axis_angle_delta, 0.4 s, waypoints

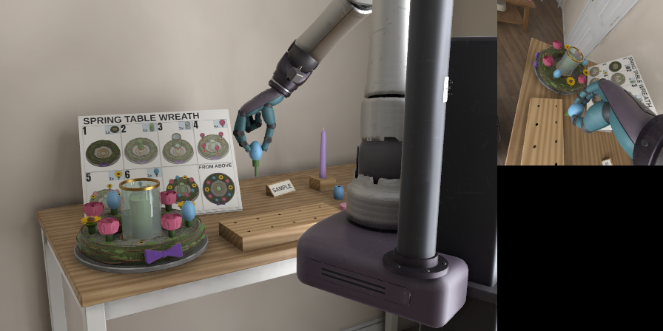R 457 -116 1022, 0 0 -100, 77 64 0, 23, tips 15 28 124, 24 65 125, 6 66 125, -10 43 56, -22 42 51. Base. Camera -348 844 1273, 64 -74 -23, -76 -65 -1

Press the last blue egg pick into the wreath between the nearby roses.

position: 3.7 15.4 0.0; rotation: 0.01 0.00 1.00 21.5; gripper: 0.8; thumb: 0.1 1.4 -0.4; index: -0.1 -0.7 -0.2; middle: 0.0 -0.9 -0.3; ring: 0.0 0.0 0.0; little: 0.0 0.0 0.0
